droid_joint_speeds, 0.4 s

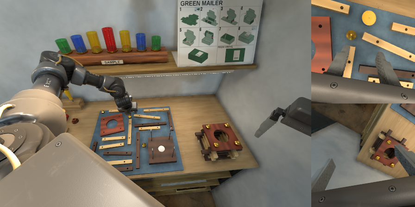R joints 146 20 -125 126 -49 36 -156, 403 -155 468, 0 0 -100, 20 98 0, 110. L joints 85 59 -122 102 -44 -30 -17, 504 473 109, 34 17 -92, 57 -82 6, 48. Torso joints 925. Base. Head 32 46. Camera 118 43 763, 59 37 -72, 53 -85 0

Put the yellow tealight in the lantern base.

[0.01, 0.00, 0.00, 0.01, 0.00, 0.00, 0.01, 0.00, -0.29, -0.13, -0.01, -0.41, 0.59, -0.16, -0.32, 0.56, 0.000, 0.000, 0.000, 0.000, 0.00, 0.00]
